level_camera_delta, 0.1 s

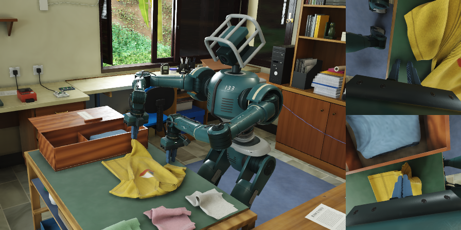R -167 643 1554, -12 99 12, 82 3 57, 2. L 13 739 1503, -7 99 8, -82 -1 -57, 19. Base. Camera 764, 1 32 95, 100 -3 0

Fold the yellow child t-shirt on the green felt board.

R499502500501500500498 L505516503501500499501 B500500500
